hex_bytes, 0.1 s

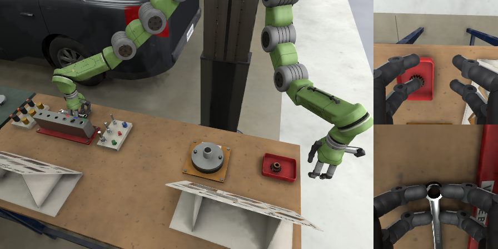R -584 886 831, -3 100 -1, -31 -2 -95, 13, tips 18 -16 130, 18 13 130, -18 11 131, -18 -12 129. L 423 739 416, 0 100 0, -29 0 -96, 40, tips 18 28 147, 18 -28 147, -18 -28 147, -18 28 147. Base. Camera 885, -3 76 65, 100 4 0

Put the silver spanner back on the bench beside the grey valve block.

800800800800800800FFF7FB7AD83380087385380087985380079983A800800800800800800AE6800800800800800800800800800800800800800800800
